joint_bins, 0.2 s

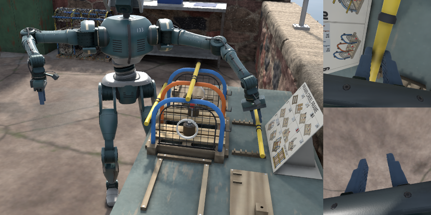R joints 91 108 -103 125 82 -80 -71, 264 -463 121, 2 0 -100, 100 -4 2, 34. L joints 88 52 -119 47 92 -59 -23, 551 589 62, 12 30 -95, -36 -88 -32, 19. Torso joints 400. Base. Camera 1898 -184 826, -88 18 -43, 20 98 2

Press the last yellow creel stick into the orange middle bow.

128 128 128 128 128 128 128 78 144 135 141 132 141 95 112 0 128 128 128 128
